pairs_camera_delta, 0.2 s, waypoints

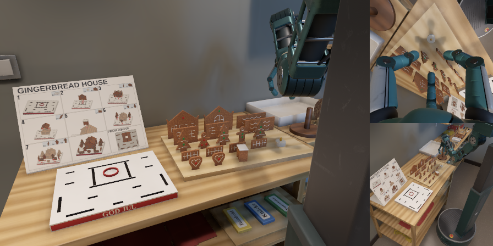R 358 -107 887, 2 93 36, -79 23 -57, 56, tips 0 -36 152, 31 18 152, -31 18 152. Base. Camera 448, -2 -93 -36

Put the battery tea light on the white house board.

position x=+1 y=+20 z=+8 grip=+1 thumb thumb_x=+0 thumb_y=+0 thumb_z=+0 index index_x=+0 index_y=+0 index_z=+0 middle middle_x=+0 middle_y=+0 middle_z=+0 | base forward=+0 left=+0 turn_left=+0.0
